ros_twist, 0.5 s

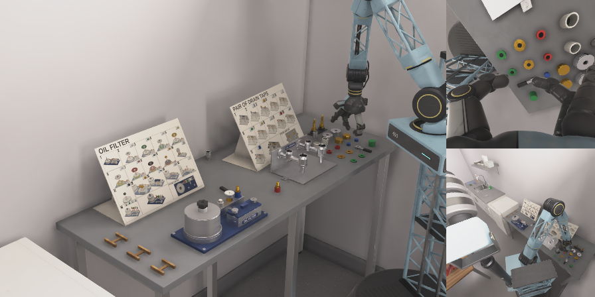R 142 -441 118, -2 -1 -100, 2 -100 1, 42, tips 0 -34 157, 30 125 157, 0 32 160, -30 124 157. Base. Camera 1492 1868 1209, -28 -87 -41, -95 30 1

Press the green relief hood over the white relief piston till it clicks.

twist: {linear: {x: -0.221, y: -0.101, z: -0.052}, angular: {x: 0.02, y: -0.05, z: -0.30}}
gripper: {position: 0.043}
thumb: {thumb_x: 0.000, thumb_y: 0.000, thumb_z: 0.000}
index: {index_x: 0.000, index_y: 0.000, index_z: 0.000}
middle: {middle_x: 0.000, middle_y: 0.000, middle_z: 0.000}
ring: {ring_x: 0.000, ring_y: 0.000, ring_z: 0.000}
cmd_vel: {linear: {x: 0.000, y: 0.000}, angular: {z: 0.000}}
